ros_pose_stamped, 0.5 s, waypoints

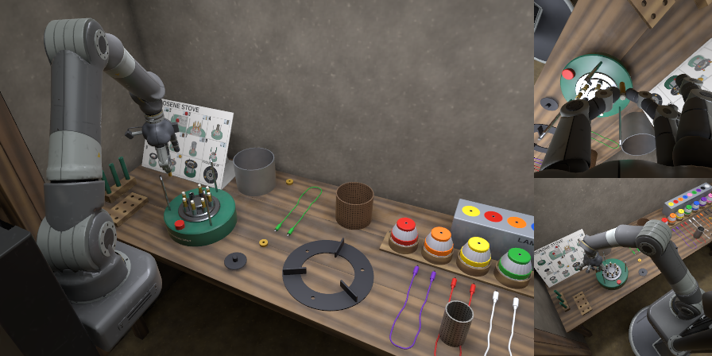R 574 259 1011, 3 3 -100, 79 61 5, 7, tips 0 -17 175, 30 95 176, 0 14 177, -30 95 176. Base. Camera -260 -648 1764, 69 43 -58, 47 -88 -8
pose: {position: {x: 0.5737, y: 0.2585, z: 1.0115}, orientation: {x: 0.439, y: 0.898, z: 0.022, w: 0.009}}
gripper: {position: 0.0069}
thumb: {thumb_x: 0.0000, thumb_y: -0.0166, thumb_z: 0.1750}
index: {index_x: 0.0303, index_y: 0.0947, index_z: 0.1759}
middle: {middle_x: 0.0000, middle_y: 0.0136, middle_z: 0.1771}
ring: {ring_x: -0.0303, ring_y: 0.0954, ring_z: 0.1761}
base: {forward: 0.0000, left: 0.0000, turn_left: 0.000}

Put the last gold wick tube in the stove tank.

pose: {position: {x: 0.5811, y: 0.1911, z: 0.9669}, orientation: {x: 0.346, y: 0.938, z: 0.025, w: 0.011}}
gripper: {position: 0.0000}
thumb: {thumb_x: 0.0000, thumb_y: -0.0111, thumb_z: 0.1729}
index: {index_x: 0.0303, index_y: 0.0945, index_z: 0.1761}
middle: {middle_x: 0.0000, middle_y: 0.0039, middle_z: 0.1732}
ring: {ring_x: -0.0303, ring_y: 0.0949, ring_z: 0.1764}
